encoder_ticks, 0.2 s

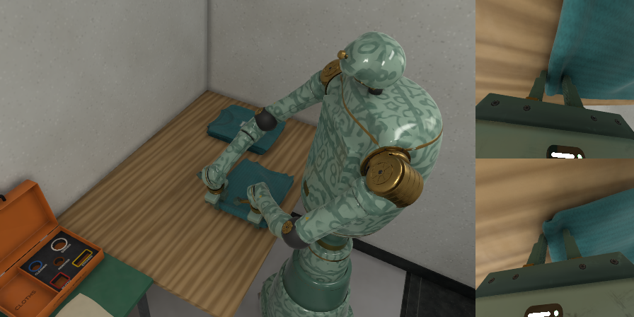R joints 45 18 -79 57 77 -91 -77, 417 -200 18, -12 -20 -97, -51 -83 23, 31. L joints 38 -3 -92 65 69 -74 64, 261 -100 17, -12 -19 -97, -50 -83 22, 31. Torso joints 503. Base. Camera 483 854 1203, -9 -74 -66, -100 7 6
2559,2256,1154,2696,2922,1015,1169,31,2476,2014,1007,2791,2831,1209,2771,31,503,0,0,2048

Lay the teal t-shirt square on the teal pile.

2561,2246,1152,2678,2927,1002,1169,26,2472,2019,1013,2788,2838,1229,2748,25,502,0,0,2048
